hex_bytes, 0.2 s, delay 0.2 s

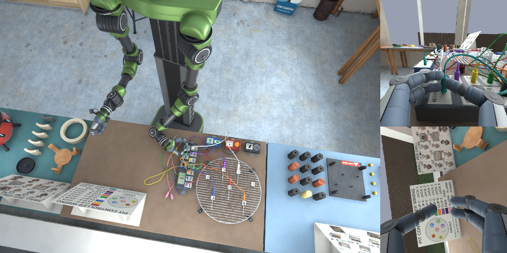R -551 1277 524, -46 57 -68, 16 81 57, 22, tips 0 -20 129, 12 20 131, -12 19 131. L -21 1476 514, 99 1 -15, -15 7 -99, 2, tips 0 10 126, 12 -8 130, -12 -9 130. Base. Camera 2389, 0 91 41, 100 0 0

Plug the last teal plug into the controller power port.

800800800800800800D318008008008008008008008008007DD7FD8008007FE815FFF800800800800800800800800800800800800
